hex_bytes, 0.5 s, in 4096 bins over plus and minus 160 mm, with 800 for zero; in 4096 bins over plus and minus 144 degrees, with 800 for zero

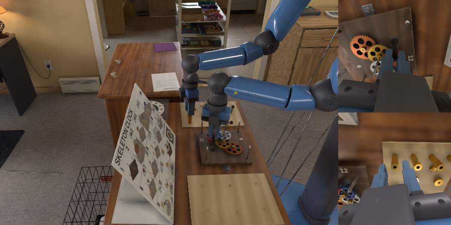R 75 672 957, 0 100 0, -22 0 98, 31. L 155 653 764, 0 100 0, -93 0 36, 11. Base. Camera 752, -1 58 81, 100 2 0

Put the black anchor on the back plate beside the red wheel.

800800800800800800AC480080491B800800800FEF800800800
